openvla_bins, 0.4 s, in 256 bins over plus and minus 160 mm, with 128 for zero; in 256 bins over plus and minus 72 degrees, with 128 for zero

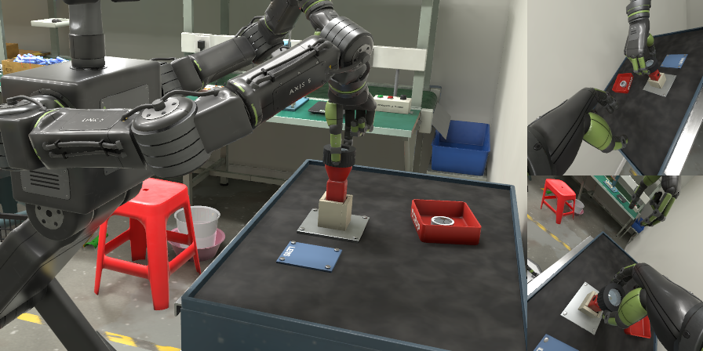R 131 -42 1081, -1 95 32, 27 -30 92, 51, tips 15 13 124, 24 78 125, 6 79 125, -10 40 66, -21 39 59. L 140 -196 1264, 0 95 31, -66 -23 72, 52, tips 15 -13 124, 24 -80 125, 6 -80 125, -10 -40 66, -21 -39 59. Base. Camera 458, 3 -94 -33

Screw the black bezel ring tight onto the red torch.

128 128 127 127 178 145 88 129 143 123 127 121 126 128 120 126 128 128 126 128 128 125 128 128 128 128 128 128 139 128 128 128 128 128 128 128 128 128 128 128 128 128 128 128 128 128 128
